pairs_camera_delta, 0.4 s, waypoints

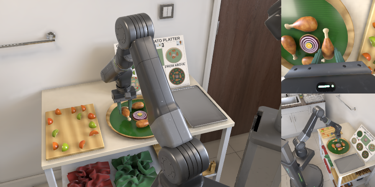R -78 83 1332, 1 83 56, -94 20 -28, 40. Base. Camera 866, -1 -83 -56

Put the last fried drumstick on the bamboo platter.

position x=+0 y=+20 z=+14 rotation rx=+0.4 ry=-0.2 rz=+0.3 grip=+15
